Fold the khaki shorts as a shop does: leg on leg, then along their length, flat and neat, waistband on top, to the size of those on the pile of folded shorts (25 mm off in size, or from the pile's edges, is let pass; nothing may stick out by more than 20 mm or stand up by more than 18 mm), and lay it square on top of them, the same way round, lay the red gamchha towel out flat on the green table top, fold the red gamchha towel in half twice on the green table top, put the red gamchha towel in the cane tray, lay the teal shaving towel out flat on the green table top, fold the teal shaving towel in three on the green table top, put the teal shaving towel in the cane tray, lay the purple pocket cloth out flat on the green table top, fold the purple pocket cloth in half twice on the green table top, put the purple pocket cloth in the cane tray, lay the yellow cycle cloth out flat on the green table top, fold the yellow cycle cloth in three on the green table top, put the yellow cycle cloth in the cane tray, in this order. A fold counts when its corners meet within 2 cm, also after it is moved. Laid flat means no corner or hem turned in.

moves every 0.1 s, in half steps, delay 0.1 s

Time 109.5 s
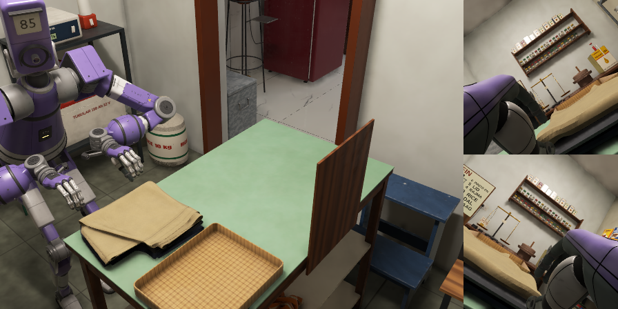C533 R371722526554567449548425454027t515526625i521569625m504568625r488568621e269718521 L407722564553567448452574546028t515475624i521432625m504432625r488431621e423705654

hold
hold
R504498498500500502500t500504500i500498500m500497500r500497500 L502498498502500500500t500496500i500503500m500503500r500504500
Rt500506500i500497501m500495501r500496500 Lt500495500i500504500m500504500r500505500
Rm500495500r500496500 Lt500495500i500504500m500504500
Rt500504500i500496500m500496500r500496500 Lt500496500i500504500m500504500r500504500
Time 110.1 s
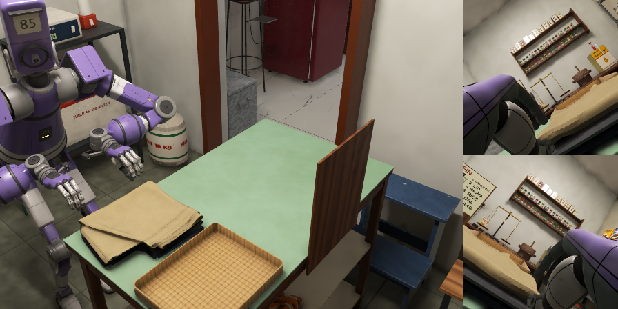C533 R371722526554567449549426454019t515531625i521566626m504564626r488565621e270718521 L407721564553567449452574547020t515470624i521436625m504436625r488436621e423705654

Rt500502499i500498499m500498499 Lt500496499i500502500m500501500
Rt501509497i500494498m500497499 Lt501486496i500507498m500503499
R502500500t500501500i500499500m500499500 Lt500498499i500501500m499500500
R504500498502498502500t500506499i500496500m500498500 L504500496500500502500t501491497i500505498m500503499
R510500493502498504500t501510497i500494499m500497499 L508502494502500504500t499507502i500498501m500500501
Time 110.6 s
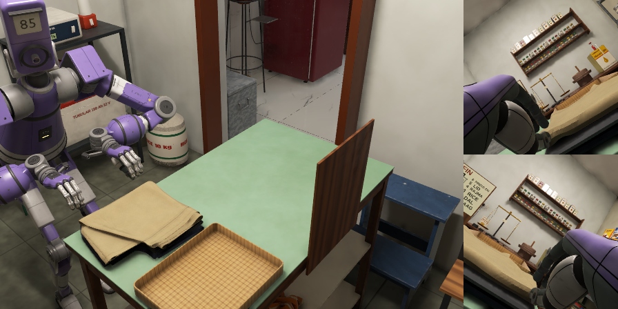C533 R372722526554568449549426454011t516536624i521562625m504561625r488562621e270718521 L407721564553568449451574547008t515462622i521440624m504438624r488438621e423705654

R513500491502498504500t499497501i500499501m500501501 L513502489504502504500t500499500i500501500m501500500
R519500489504498506500i500502501m500502501 L517500487506502504500t501494498i500503499m500501499
R521502489504496506500 L519500487506502504500t500504502i500498501m500500501
R521502489504496506500m500501500 L517500485506502506500t500506502
R519502487504496506500 L517502485504502506500m500499501e514480497
